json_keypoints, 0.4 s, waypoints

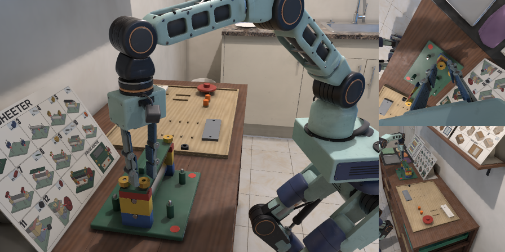R 596 278 162, 1 0 -100, 80 60 0, 33. Base. Camera 552 863 548, -9 -90 -44, -100 10 -1
{"arm": {"points": [594.9, 278.8, 282.4, 574.7, 262.5, 162.2, 617.1, 294.1, 162.5]}, "base": [0.0, 0.0, 0.000]}

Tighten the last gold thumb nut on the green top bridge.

{"arm": {"points": [594.3, 277.0, 282.7, 595.6, 251.2, 162.6, 594.8, 304.1, 162.8]}}
